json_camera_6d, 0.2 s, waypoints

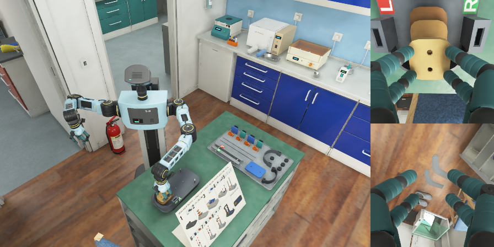R -677 114 1579, 1 74 67, 97 16 -19, 37, tips 19 -26 131, 19 27 131, -19 27 131, -19 -27 131. L -125 402 1373, 2 74 67, 73 45 -51, 38, tips 19 23 131, 19 -30 131, -19 -30 131, -19 24 131. Base. Camera 1314, -1 -74 -67
{"right": {"position": [-0.677, 0.114, 1.579], "rotation": [0.250, -0.652, 0.716, 0.968, 0.163, -0.189], "gripper": 0.037, "thumb": [0.019, -0.026, 0.131], "index": [0.019, 0.027, 0.131], "middle": [-0.019, 0.027, 0.131], "ring": [-0.019, -0.027, 0.131]}, "left": {"position": [-0.125, 0.402, 1.373], "rotation": [0.683, -0.499, 0.533, 0.731, 0.449, -0.514], "gripper": 0.038, "thumb": [0.019, 0.023, 0.131], "index": [0.019, -0.030, 0.131], "middle": [-0.019, -0.030, 0.131], "ring": [-0.019, 0.024, 0.131]}, "base": [0.000, 0.000, 0.000]}

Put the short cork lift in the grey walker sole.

{"right": {"position": [-0.676, 0.114, 1.579], "rotation": [0.250, -0.652, 0.716, 0.968, 0.164, -0.189], "gripper": 0.037, "thumb": [0.019, -0.027, 0.131], "index": [0.019, 0.027, 0.131], "middle": [-0.019, 0.027, 0.131], "ring": [-0.019, -0.027, 0.131]}, "left": {"position": [-0.126, 0.410, 1.381], "rotation": [0.683, -0.507, 0.526, 0.730, 0.449, -0.515], "gripper": 0.023, "thumb": [0.019, 0.012, 0.127], "index": [0.019, -0.010, 0.125], "middle": [-0.019, -0.009, 0.125], "ring": [-0.019, 0.006, 0.125]}, "base": [0.000, 0.000, 0.000]}
